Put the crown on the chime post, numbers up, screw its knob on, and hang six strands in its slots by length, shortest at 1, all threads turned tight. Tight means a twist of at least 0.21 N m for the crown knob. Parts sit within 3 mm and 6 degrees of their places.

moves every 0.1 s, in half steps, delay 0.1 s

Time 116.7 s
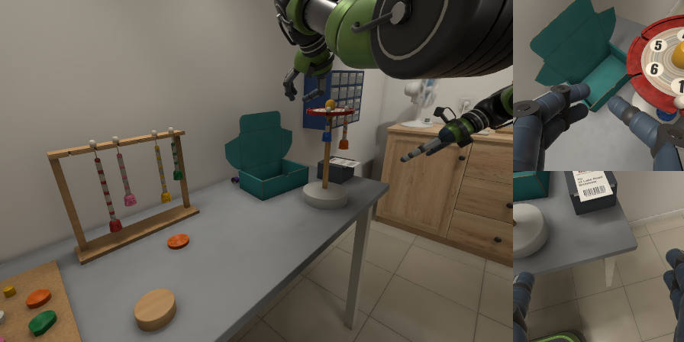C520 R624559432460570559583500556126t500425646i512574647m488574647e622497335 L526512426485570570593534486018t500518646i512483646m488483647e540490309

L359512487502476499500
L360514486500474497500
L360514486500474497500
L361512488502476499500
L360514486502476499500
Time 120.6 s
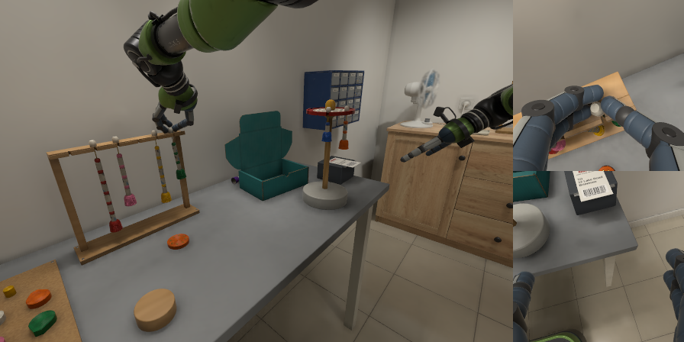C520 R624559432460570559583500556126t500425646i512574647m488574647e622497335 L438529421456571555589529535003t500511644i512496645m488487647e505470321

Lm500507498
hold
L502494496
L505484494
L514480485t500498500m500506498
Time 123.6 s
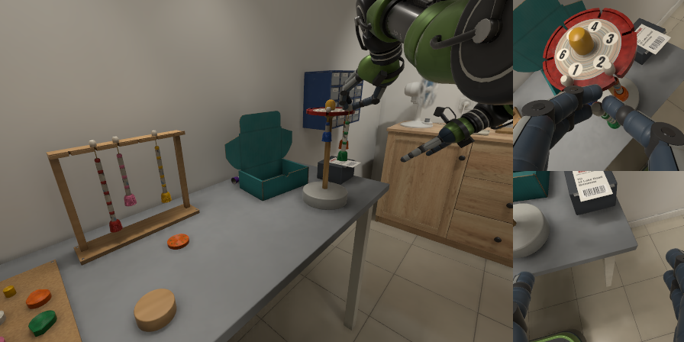C520 R624559432460570559583500556126t500425646i512574647m488574647e622497335 L565518418479570568593536492004t500512645i512495646m488487646e553495297

L587498595498516501500
L562498608498516501500
L538498603500514500500t500496499i500501500m500504499
L516496584500512500500t500496498i500502499m500505498
L501496553t500495498
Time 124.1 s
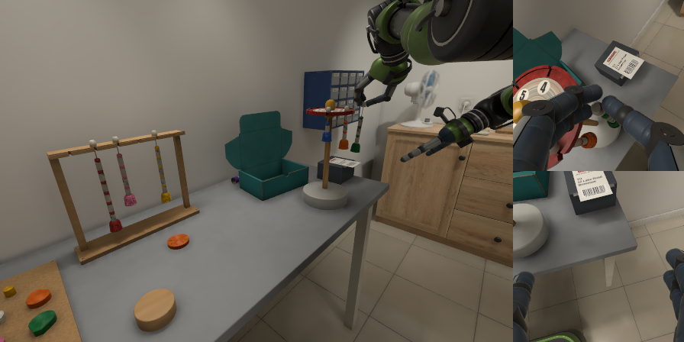C520 R624559432460571559583500556126t500425646i512574647m488574647e622497335 L581518439486570570591536482004t500512645i512495646m488487647e559486317

L496496525i500502499m500506498
Lt500497499
Lt500499500i500499501m500504499
Li500498501
hold
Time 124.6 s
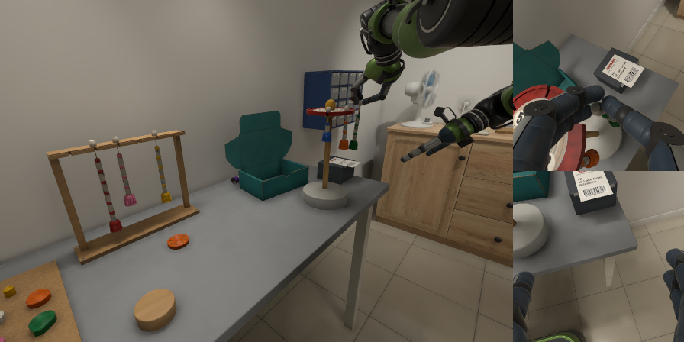C520 R624559432460570559583500556126t500425646i512574647m488574647e622497335 L581517444487570570591536480003t500512645i512497645m488487647e559482324

Lt500498499
hold
hold
L484496492
L469496488
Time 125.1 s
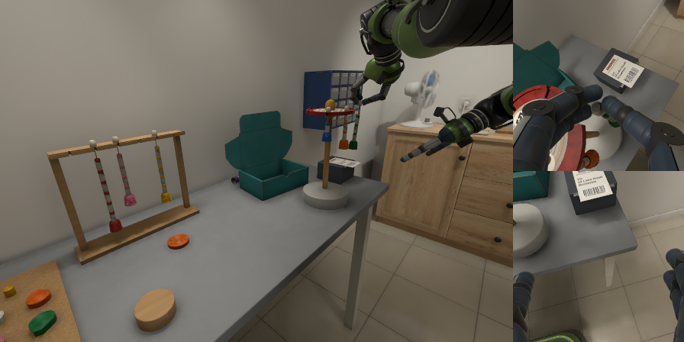C520 R624559432460570559583500556126t500425646i512574647m488574647e622497335 L581517444487570570591536480004t500512645i512495646m488487647e559482324

L461496486
L463496489
L467498491
L471502491
L478506493
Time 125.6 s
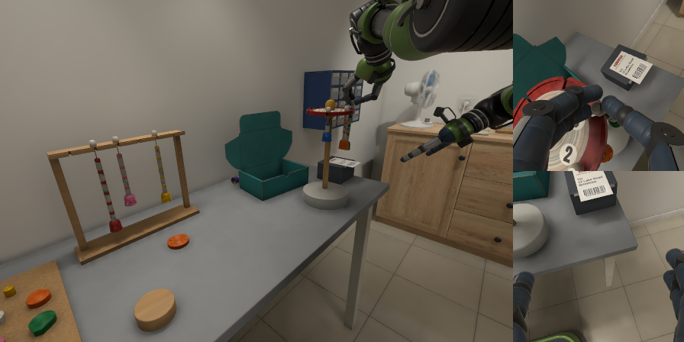C520 R624559432460570559583500556126t500425646i512574647m488574647e622497335 L573517443487570570591536480004t500512645i512495646m488487647e556484322

L487510495
L495508496
hold
hold
hold
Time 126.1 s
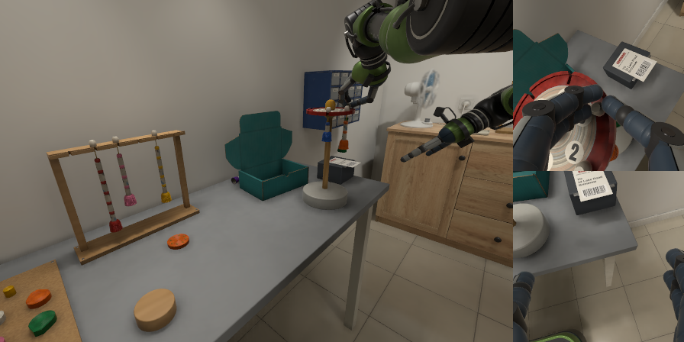C520 R624559432460570559583500556126t500425646i512574647m488574647e622497335 L571519442487570570591536480004t500512645i512495646m488487647e555484321

hold
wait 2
Lt500499500m500502500
Lt500499500m500501500
Lt500502500i500498500m500499500
Lt500503500i500497500m500497500
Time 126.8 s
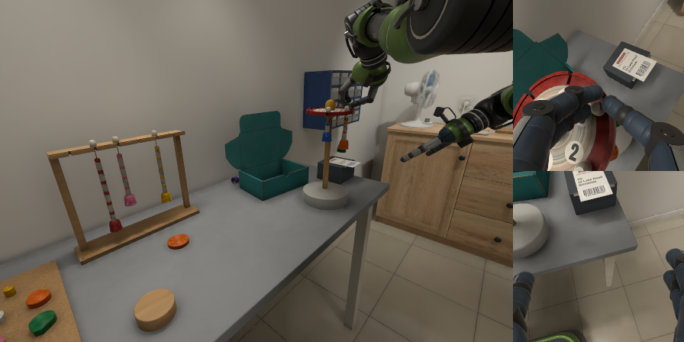C520 R624559432460570559583500556126t500425646i512574647m488574647e622497335 L571519442487570570591536480005t500512645i512495646m488487647e555484321

Lt500504500i500495500m500496500
Lt500505500i500490501m500495500
Lt500503500m500499500
Li500493501
hold
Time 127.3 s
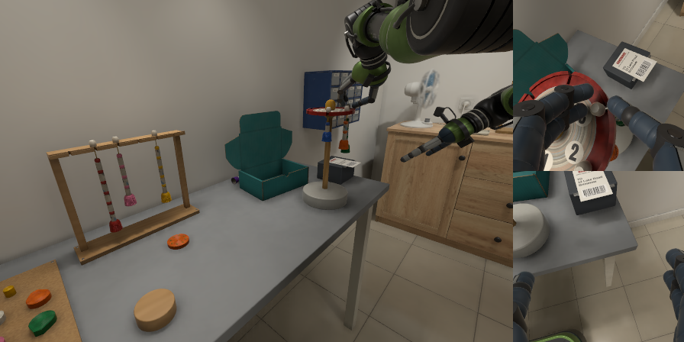C520 R624559432460570559583500556126t500425646i512574647m488574647e622497335 L571519442487570570591536480017t500518645i512486646m488482647e555484321

hold
hold
hold
L500486497
L500464497
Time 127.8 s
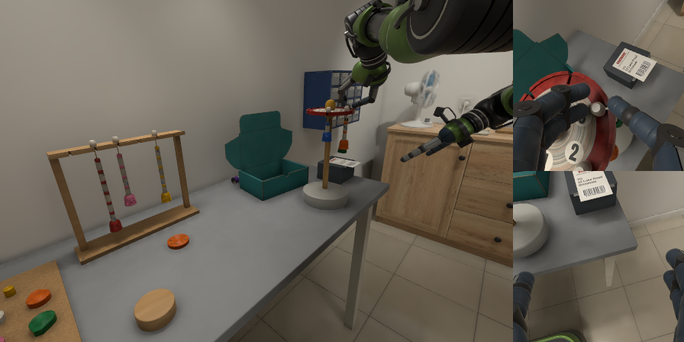C520 R624559432460570559583500556126t500425646i512574647m488574647e622497335 L571519442487570570591536480018t500518645i512483647m488483647e555484321

L491444494
L475436488500498500500
L445448480502492499500
L413468471502488499500
L387486462502484499500
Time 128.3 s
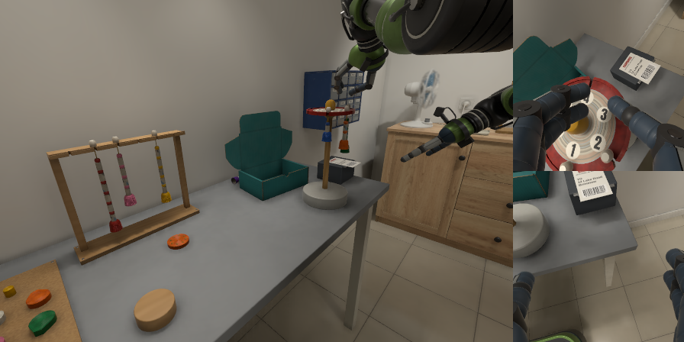C520 R624559432460570559583500556126t500425646i512574647m488574647e622497335 L566509441486570570591536482018t500518645i512483647m488483647e554484322

L375494459502482499500
L371500456502482499500
L372502458502482499500
L372502458502480499500
L372504458499480498500
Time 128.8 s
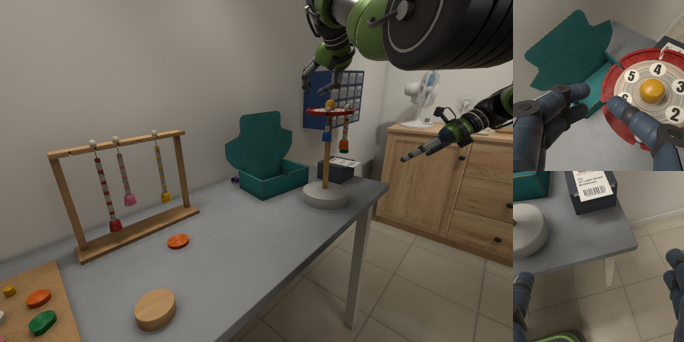C520 R624559432460570559583500556126t500425646i512574647m488574647e622497335 L539508433478570568593535494018t500518645i512483647m488483647e546488314

L372506458499480498500
L371510459502482499500
L372512458502482499500
L372512458502482499500
L372512458502480499500
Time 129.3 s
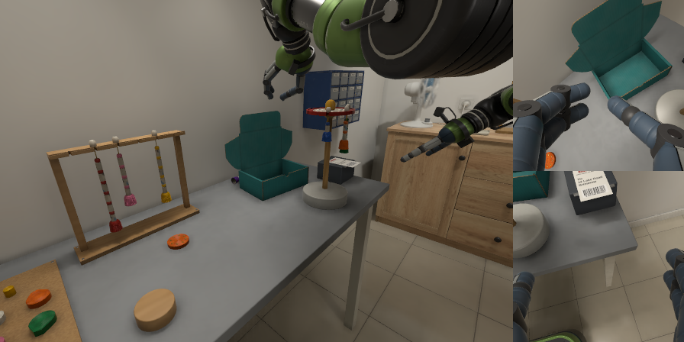C520 R624559432460570559583500556126t500425646i512574647m488574647e622497335 L511510425470570565594534507018t500518645i512483647m488483647e539490309

L372512458502480499500
L372512458502480499500
L372512458500482500500
L372512458500482500500
L372514458500482497500
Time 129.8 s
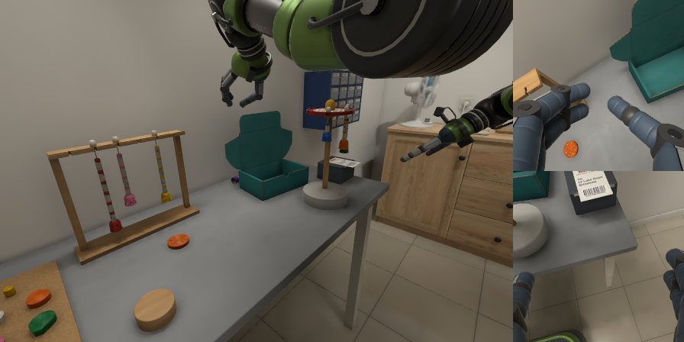C520 R624559432460570559583500556126t500425646i512574647m488574647e622497335 L483513416462570561592532520018t500518645i512483647m488483647e531490306

L372514458500482497500
L372512458502480499500
L373512460500480500500
L373512460500480500500
L373512460502482499500
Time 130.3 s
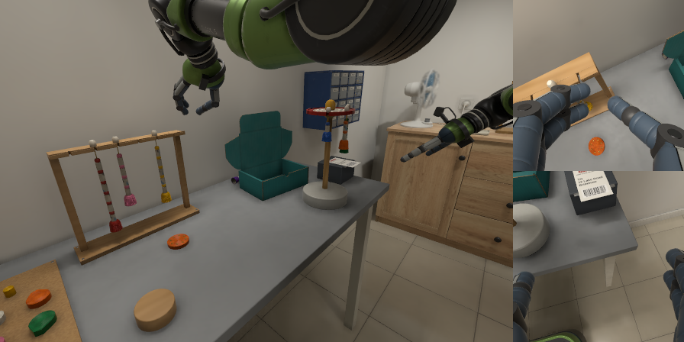C520 R624559432460570559583500556126t500425646i512574647m488574647e622497335 L455516408455570555589531533018t500518645i512483647m488483647e521487307

L372512458502482499500
L372512458502482499500
L372512458502482499500
L379512461502482499500
L387514462499482498500
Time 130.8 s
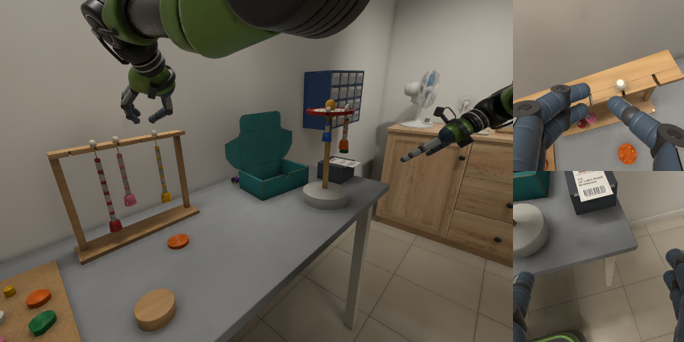C520 R624559432460570559583500556126t500425646i512574647m488574647e622497335 L427519400449570550585529545018t500518645i512483647m488483647e508480308

L412524469500486500500
L445538480500490500500
L477544489
L494536495
L500524497
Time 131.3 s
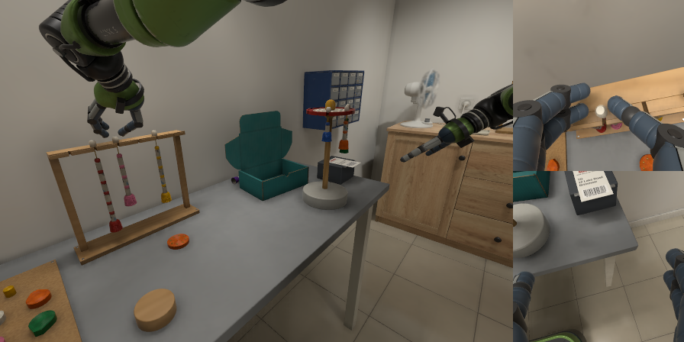C520 R624559432460570559583500556126t500425646i512574647m488574647e622497335 L412527395446571546581528551018t500518645i512483647m488483647e498472310

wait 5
Lt500502501
hold
hold
L503502498t500496500i500506499m500506499
L504502499t500495500i500506500
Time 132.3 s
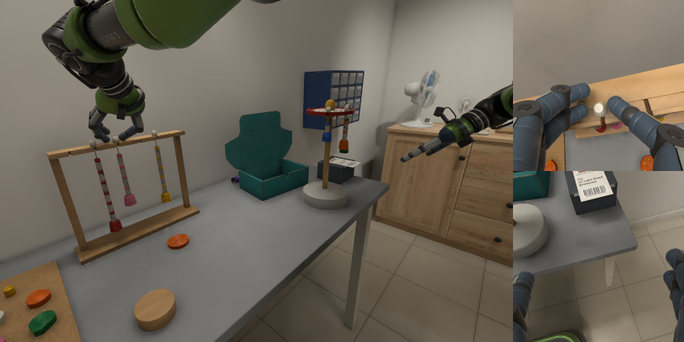C520 R624559432460570559583500556126t500425646i512574647m488574647e622497335 L412529395446570546581529552017t500517645i512483647m488483647e497472310

Lt500495500m500506500
Lt500495500i500505500m500502500
Lt500501500i500505500m500500499
Li500505500m500500499
Lt500499500i500503500m500502500
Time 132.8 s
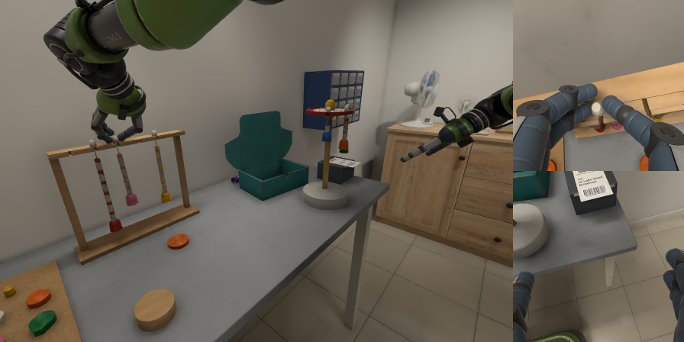C520 R624559432460570559583500556126t500425646i512574647m488574647e622497335 L413529396446571546581529551007t500513646i512491647m488487647e498472310

L503496498t500495499i500501499m500504499
L507488495t500492498i500503498m500507498
L509480491t500494498i500502499
L521480478t500497499i500500499m500506498
L537486466t500498499i500499500
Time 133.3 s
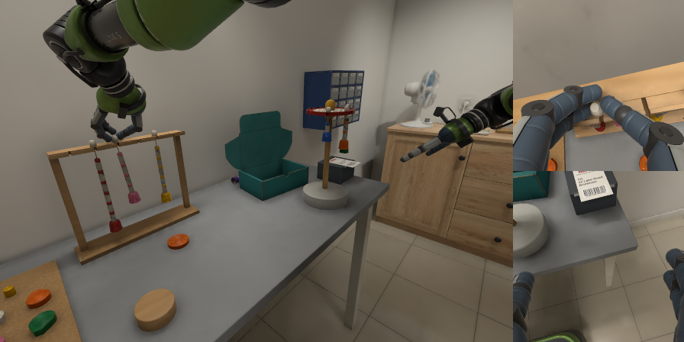C520 R624559432460570559583500556126t500425646i512574647m488574647e622497335 L413528395446571546581529552003t500510645i512495645m488486647e499473309

L563492465500502500500
L584494477500506500500
L602494509498510501500
L610492542500512503500t500496499i500501500m500507498
L618490566500514503500
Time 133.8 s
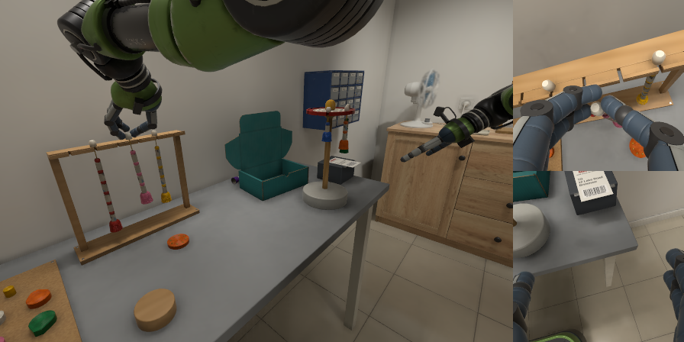C520 R624559432460570559583500556126t500425646i512574647m488574647e622497335 L426526390447571547582529549004t500511645i512495645m488486647e510483303

L621492574500516503500t500497499i500499500m500505498
L621492574498516501500
L620490572498516501500
L620490572500516500500
L620490572501516502500
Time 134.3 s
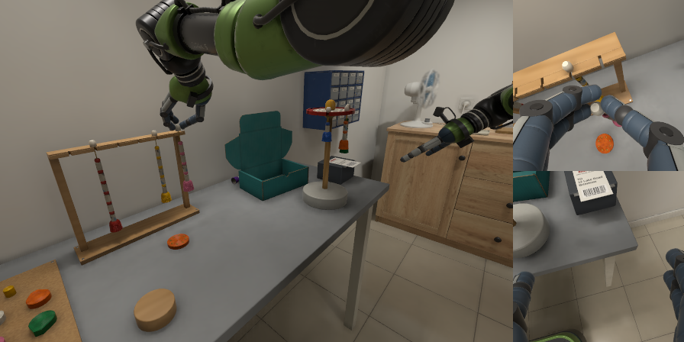C520 R624559432460571559583500556126t500425646i512574647m488574647e622497335 L452524406451570552586531540004t500511645i512494645m488486647e521487305

L618490573501516502500
L619490575500516503500
L619490575498516501500
L621490574498516501500
L620490572500516500500
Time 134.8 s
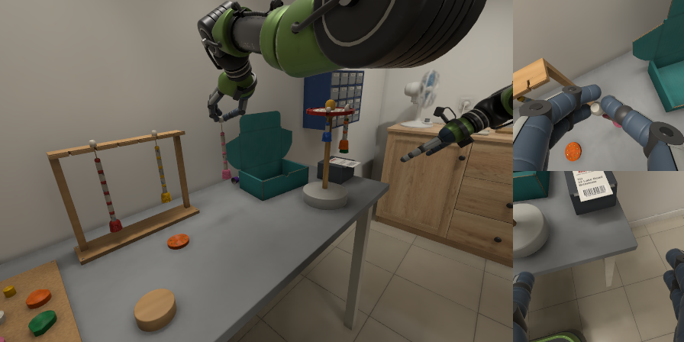C520 R624559432460570559583500556126t500425646i512574647m488574647e622497335 L477522422456570557590532529004t500511645i512494645m488486647e529487310

L618490571498516501500
L618490570498516501500
L620488572500516503500
L620490572501516502500
L618488573501516502500
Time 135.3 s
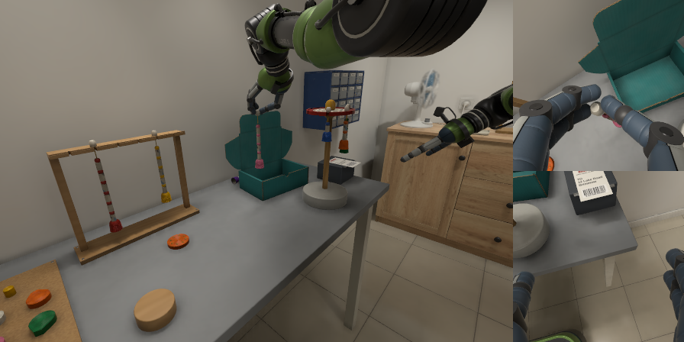C520 R624559432460570559583500556126t500425646i512574647m488574647e622497335 L503521438462570560592534518004t500511645i512494645m488486647e535484319

L620490572500516500500
L620490572498516501500
L618490570498516501500
L618488570498516501500i500501500m500507498
L621488567500516500500
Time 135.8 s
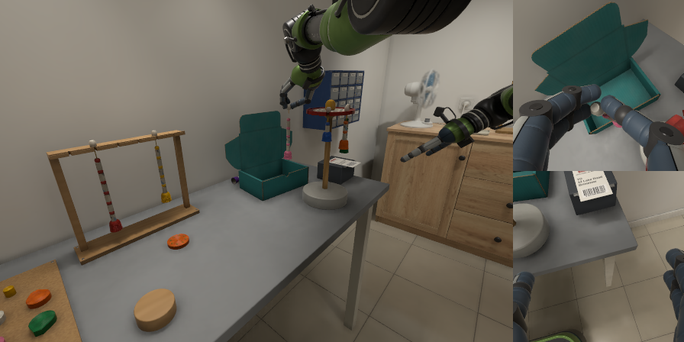C520 R624559432460570559583500556126t500425646i512574647m488574647e622497335 L529519454468570564593535508004t500511645i512494645m488486647e542476331

L624490557501516502500t500496498i500502499
L625492539501516502500t500495498m500508497
L622494517500516503500i500502500
L603496496500512500500i500501500
L576498486500510500500t500498500i500499501m500506498
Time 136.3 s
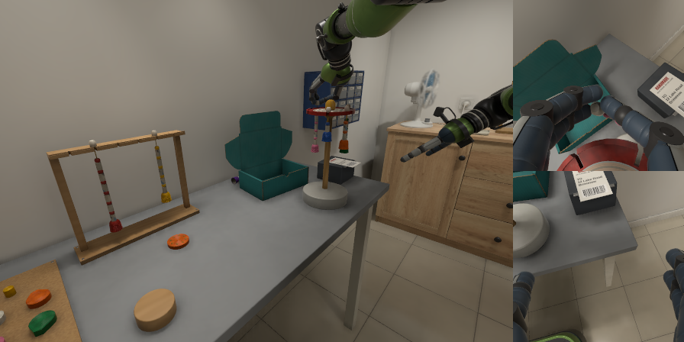C520 R624559432460571559583500556126t500425646i512574647m488574647e622497335 L555518466475570567593537497003t500511645i512496645m488487647e552466342

L544498486
hold
Lt500497499
hold
hold
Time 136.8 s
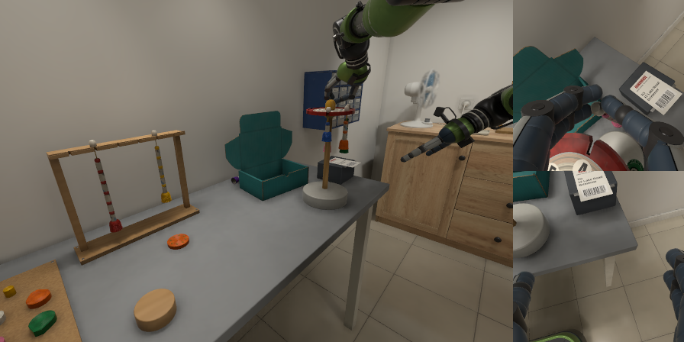C520 R624559432460570559583500556126t500425646i512574647m488574647e622497335 L566518464478570568593537493004t500512646i512495646m488487647e556467341

hold
hold
hold
L494496477
L491494460
L488494452
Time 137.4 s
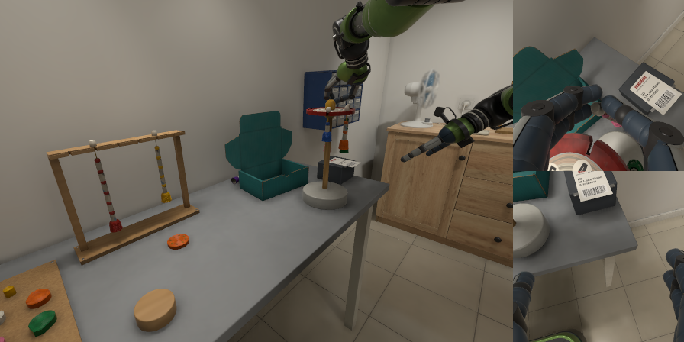C520 R624559432460570559583500556126t500425646i512574647m488574647e622497335 L566517464478570568593537493004t500512646i512495646m488487647e556468341

L488494455
L488498462
L490502465
L492508474
L494510485
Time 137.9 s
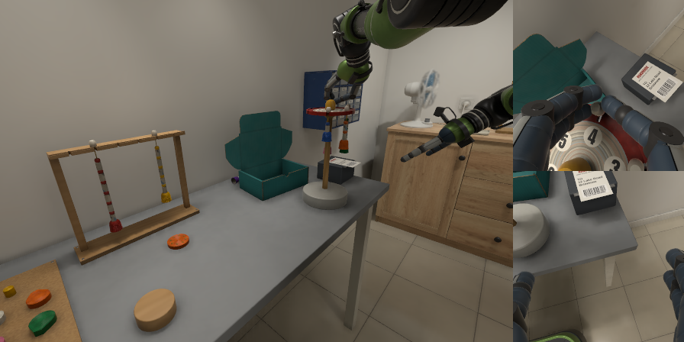C520 R624559432460570559583500556126t500425646i512574647m488574647e622497335 L563517455478570568593537493004t500512646i512495646m488487647e554476332

L497510492
L499504496
hold
hold
hold
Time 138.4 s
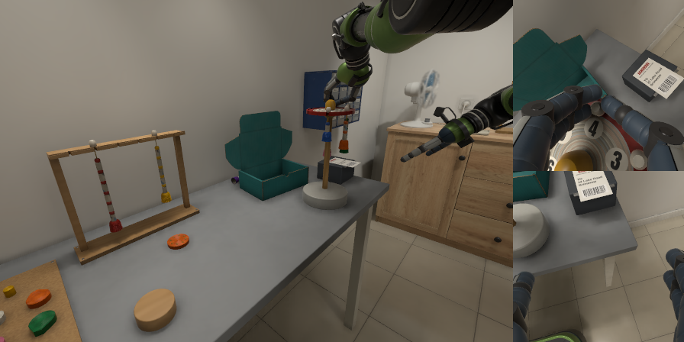C520 R624559432460570559583500556126t500425646i512574647m488574647e622497335 L562519454478570568593537493004t500511646i512495646m488487647e554478331

hold
hold
Lt500499499m500503499
Lt500501500m500501500
Lt500502500i500498500m500499500
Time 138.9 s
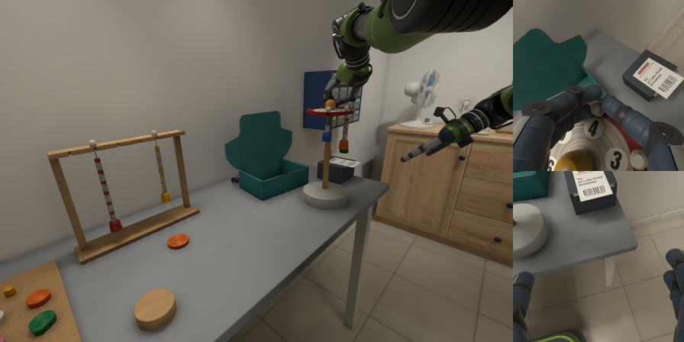C520 R624559432460570559583500556126t500425646i512574647m488574647e622497335 L562519454478570568593537493004t500511645i512495646m488486647e554478331

Lt500503500i500497500m500497500
Lt500505500i500495500m500496499
Lt500507500i500491500m500495499
Lt500508501i500492501m500498500
Lt500508501i500494501m500501500
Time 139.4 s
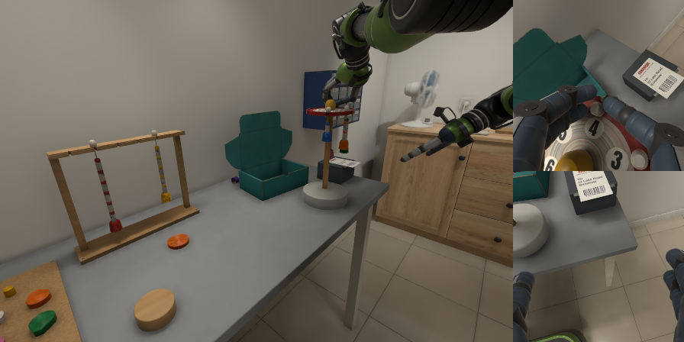C520 R624559432460570559583500556126t500425646i512574647m488574647e622497335 L562519454478570568593537493013t500514644i512488645m488482647e554478331

hold
Lt500507502i500498501
L502488496
L502466496t500507502i500499500
L490446493500498500500
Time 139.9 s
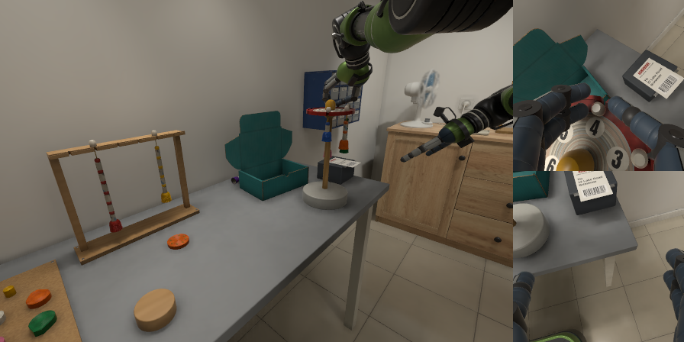C520 R624559432460570559583500556126t500425646i512574647m488574647e622497335 L562518453478570568593537493020t500520646i512484647m488483647e554478331

L467438489500496500500t500499500
L435452477500492500500t500496500
L402478466502490499500
L380498458500488497500
L370510455500486497500t500498499
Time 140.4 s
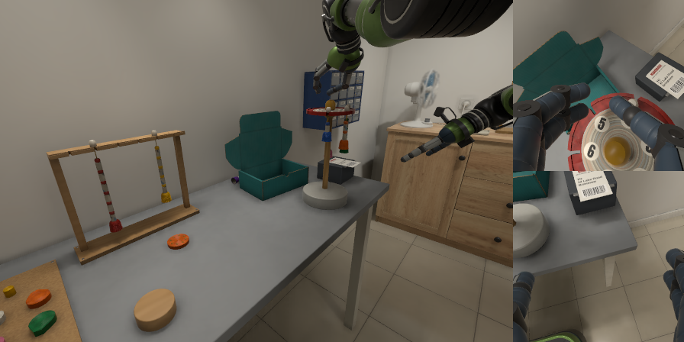C520 R624559432460570559583500556126t500425646i512574647m488574647e622497335 L551509450475570567593536497019t500519646i512483647m488483647e551479329

L367510454500484497500
L367512454502484499500
L367512454502484499500
L367512454502486499500
L367512454502484499500
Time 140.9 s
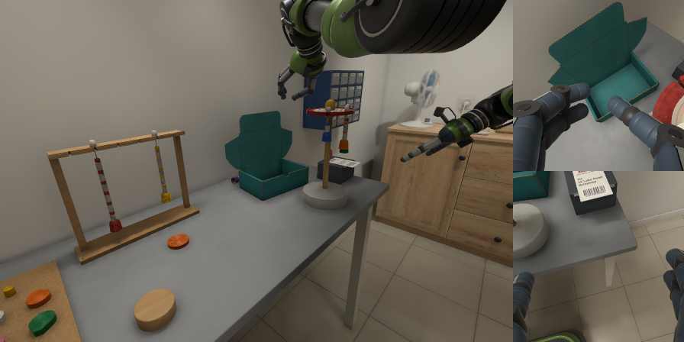C520 R624559432460570559583500556126t500425646i512574647m488574647e622497335 L522512441469570564594534507018t500518645i512483647m488483647e541484321

L367512454502484499500
L366512453502484499500
L366512453500486497500
L367512454500486497500
L367512454502484499500
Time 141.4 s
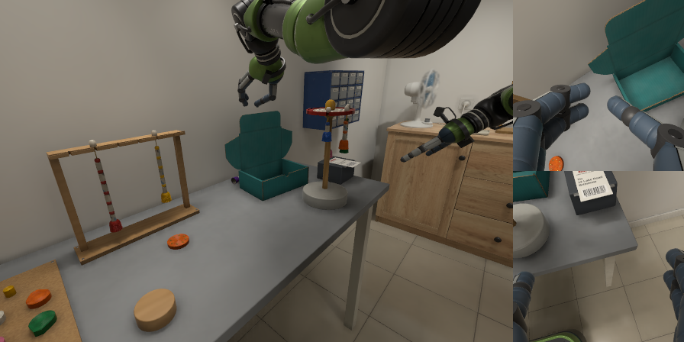C520 R624559432460570559583500556126t500425646i512574647m488574647e622497335 L493515432464570561593532518018t500518645i512483647m488483647e532485317

L367512454502484499500
L367510454502484499500
L367510454502484499500
L367512454500484497500
L366512455502486499500
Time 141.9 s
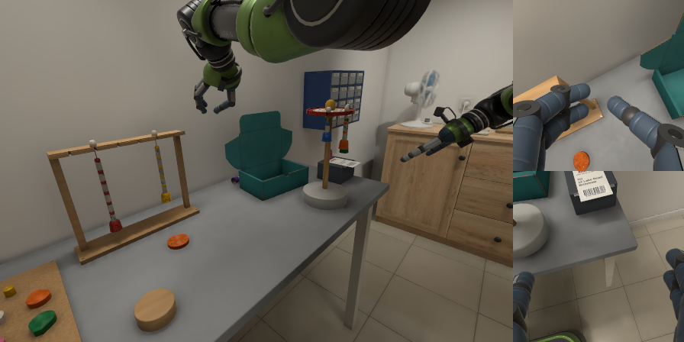C520 R624559432460570559583500556126t500425646i512574647m488574647e622497335 L464518423458570557591531528018t500518645i512483647m488483647e522483315

L367512454502486499500
L370512455502486499500
L376514456500486497500
L401522464500488497500
L437538476
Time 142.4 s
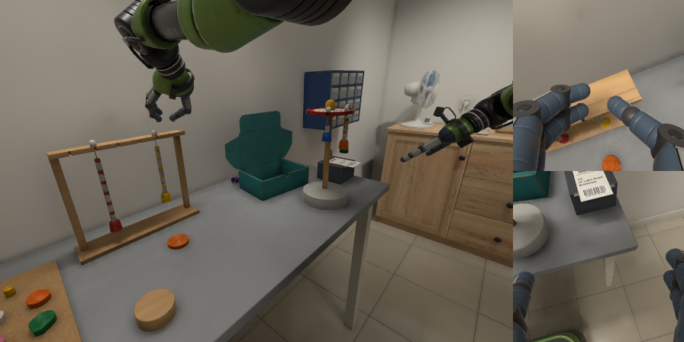C520 R624559432460570559583500556126t500425646i512574647m488574647e622497335 L436521414454571554588529538018t500518645i512483647m488483647e508476316

L471546486500496500500
L491540494
L500526497
hold
hold
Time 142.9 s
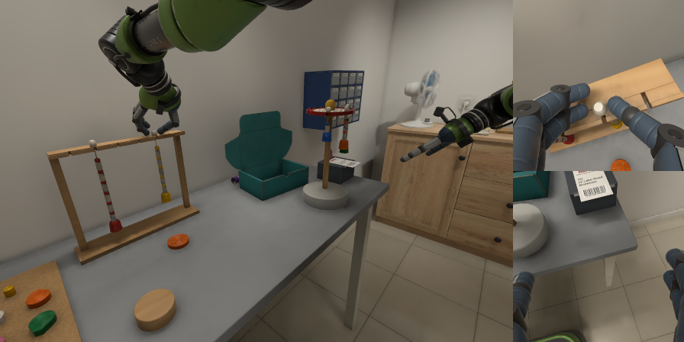C520 R624559432460570559583500556126t500425646i512574647m488574647e622497335 L430529412453571553587528540017t500517645i512483647m488483647e503472317

Lt500501501
Lt500502501
hold
hold
Lt500503501
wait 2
Lt500497501i500505500m500506500
Lt500496501
L502502499t500496500i500505500m500506499
Lt500495500i500505500m500506500
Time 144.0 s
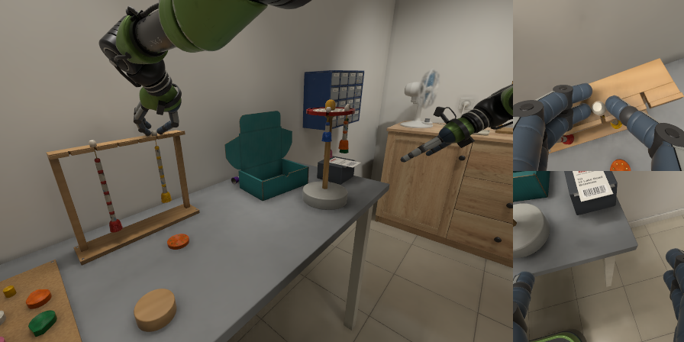C520 R624559432460570559583500556126t500425646i512574647m488574647e622497335 L430529412453571553587528540011t500515646i512486647m488487647e503472317

Lt500500499i500505500m500501500
Li500505500m500501499
Li500505500
Lt500496499i500501499m500504499
Lt500493498i500502498m500507498
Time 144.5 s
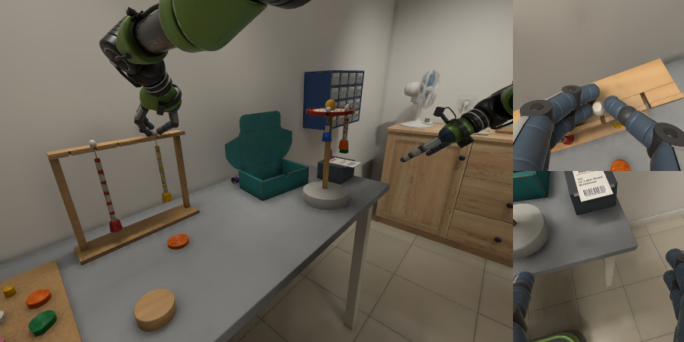C520 R624559432460570559583500556126t500425646i512574647m488574647e622497335 L430529412453571552587529540007t500514645i512493647m488488647e503471317

Lt500493498i500502498m500508498
hold
hold
hold
hold
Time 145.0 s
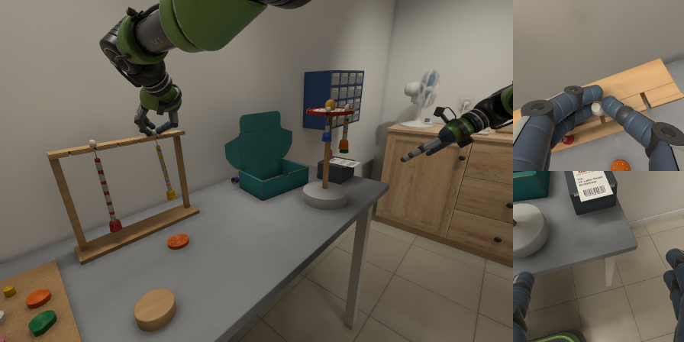C520 R624559432460570559583500556126t500425646i512574647m488574647e622497335 L430529412453571552587529540003t500512645i512496645m488488647e503471317

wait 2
L502494496
L505484494
L516480484t500496499
L530484469t500498500i500498501m500506498
L552490463
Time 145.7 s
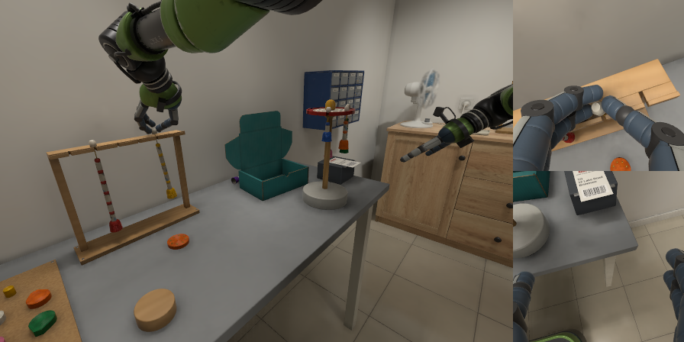C520 R624559432460571559583500556126t500425646i512574647m488574647e622497335 L431527411453571552587529540003t500512645i512496645m488488647e504473316

L576492468501502502500
L597492492500506503500
L613492525500508503500t500496499
L623490553498510501500t500495498i500501499m500506497
L625488566498512501500t500497499i500499500m500505498
